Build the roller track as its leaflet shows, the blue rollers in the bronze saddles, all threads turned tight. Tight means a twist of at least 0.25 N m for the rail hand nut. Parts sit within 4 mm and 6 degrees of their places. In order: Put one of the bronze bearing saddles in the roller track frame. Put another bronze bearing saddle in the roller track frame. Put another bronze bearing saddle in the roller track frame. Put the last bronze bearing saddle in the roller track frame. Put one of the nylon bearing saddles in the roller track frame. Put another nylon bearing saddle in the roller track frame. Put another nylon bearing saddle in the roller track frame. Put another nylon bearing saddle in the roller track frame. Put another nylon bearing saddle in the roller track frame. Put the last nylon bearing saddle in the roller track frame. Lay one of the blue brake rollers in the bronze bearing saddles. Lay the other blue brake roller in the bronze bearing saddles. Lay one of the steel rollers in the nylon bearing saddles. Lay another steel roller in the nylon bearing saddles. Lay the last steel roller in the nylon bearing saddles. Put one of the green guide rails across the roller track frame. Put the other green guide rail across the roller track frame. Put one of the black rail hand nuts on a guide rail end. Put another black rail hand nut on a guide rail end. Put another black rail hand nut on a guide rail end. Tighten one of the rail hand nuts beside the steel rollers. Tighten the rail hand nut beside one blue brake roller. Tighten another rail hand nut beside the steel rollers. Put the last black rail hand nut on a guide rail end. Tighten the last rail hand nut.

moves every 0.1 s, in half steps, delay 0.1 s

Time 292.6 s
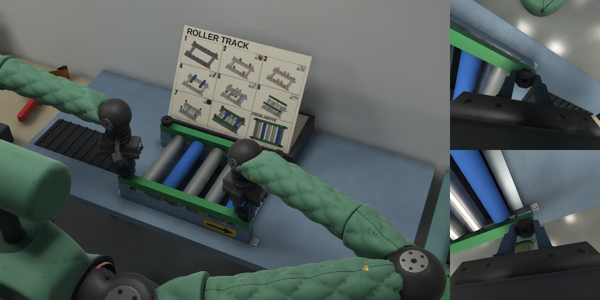C544 R509801504500600500577500437034e583728404 L424800543500600500403500526034e305732583

R496498499501608498500e500496511 L498498499500608500500
R496498499501610498500 L499498497499610497500
R496498499501608498500e498494510 L499498497499606497500e503514503
R496498499501610498500 L499498497499608497500
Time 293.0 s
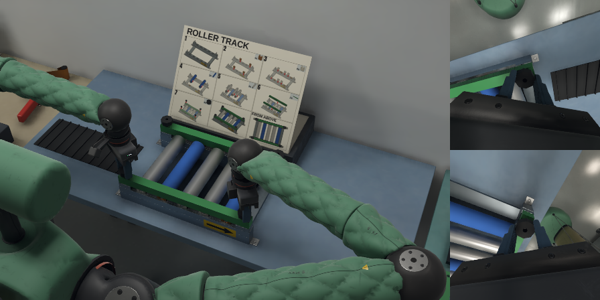C544 R509801504500600500509500400034e583728403 L424801543500600500451500587034e305734583

R496498499501608498500e498492512 L499498497499608497500e503514503
R496498499501608498500 L499498497499610497500
R496498499501606498500e497492514 L499498497499608497500e501514503
R496498499501610498500 L500498496498610499500
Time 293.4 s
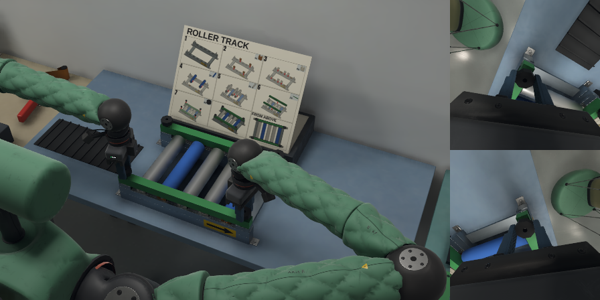C544 R509801504500600500435500424034e583727403 L424801544500600500527500596034e305736583

R496498499501610498500e496490516 L500498496498610499500
R496498499501610498500 L500498496498610499500
R496498499501606498500e499492515 L500498496498606499500e501514503
R496498499501610498500 L500498496498610499500
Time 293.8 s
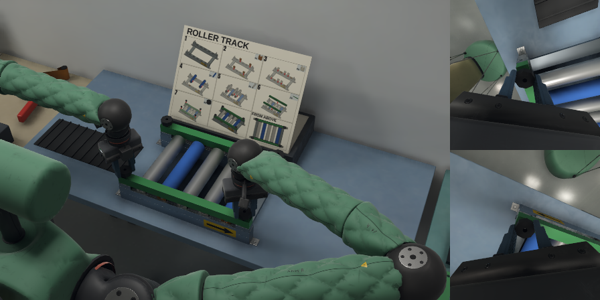C544 R509801504500600500400500493034e583725403 L424801544500600500588500548034e305738584

R496498499501610498500e498490516 L500498496498610499500e502512501
R496498499501608498500 L498498495498610499500
R496498499501608498500e499490515 L498498495498608499500e503512499
R496498499501610498500 L498498495498610499500
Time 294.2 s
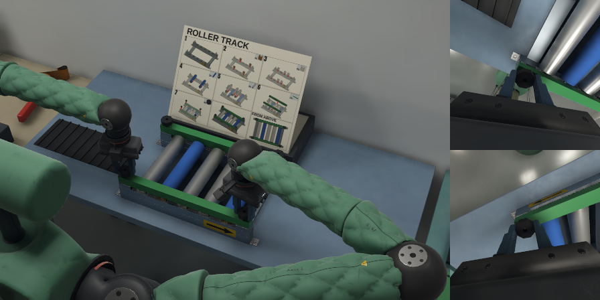C544 R509801504500600500425500567034e583724403 L424801544500600500595500469034e305740584

R496498499501608498500e499494515 L498498495498608499500
R496498499501608498500 L498498495498608499500
R496498499501610498500e496488516 L497498497500610500500e503510503
R496498499501608498500 L497498497500608500500
